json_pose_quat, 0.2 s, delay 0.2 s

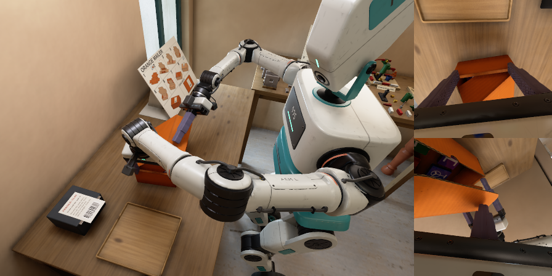R 506 18 989, 33 80 -50, -67 57 47, 0. L 575 101 888, 0 -21 -98, 100 -1 0, 116. Base. Camera 365 549 1547, 5 -71 -71, -99 -12 6
{"right": {"position": [0.506, 0.018, 0.989], "rotation": [0.320, -0.258, 0.826, 0.385], "gripper": 0.000}, "left": {"position": [0.575, 0.101, 0.888], "rotation": [0.074, 0.708, 0.698, -0.074], "gripper": 0.116}, "base": [0.000, 0.000, 0.000]}

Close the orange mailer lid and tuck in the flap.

{"right": {"position": [0.501, 0.019, 0.951], "rotation": [0.400, -0.447, 0.743, 0.299]}, "left": {"position": [0.575, 0.103, 0.870], "rotation": [0.066, 0.708, 0.700, -0.068]}}
